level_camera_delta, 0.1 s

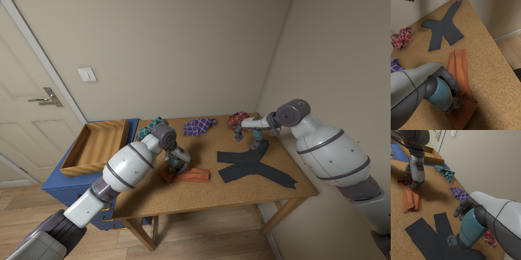R 246 511 494, 0 100 0, -65 0 76, 55, tips 21 20 153, 30 96 155, 6 96 154. L -100 669 436, -34 93 -14, -86 -37 -36, 15, tips 21 -40 153, 30 -75 155, 6 -75 155. Base. Head -6 41. Camera 1505, 0 66 75, 100 0 0

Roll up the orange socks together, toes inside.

R500500500500500500501t500500500i500500500m500499500 L505500502504500490506t500502500i500498500m500499500 B500500500
